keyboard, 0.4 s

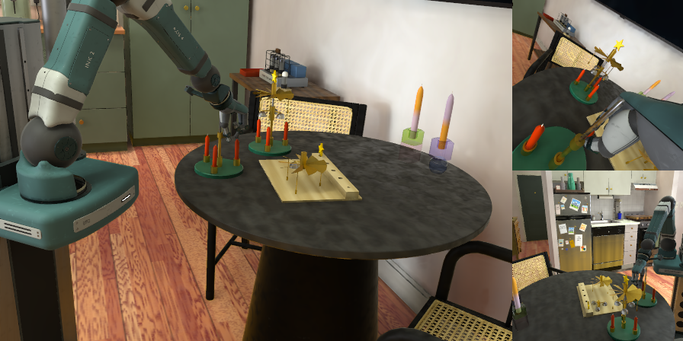R -41 443 1418, 1 99 15, 74 -11 67, 6, tips 15 30 124, 16 58 122, 7 43 74. Base. Camera 1296, 2 36 93, 100 -5 0

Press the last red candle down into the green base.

> r17 z10 thumb 0 -1 0 index -1 7 1
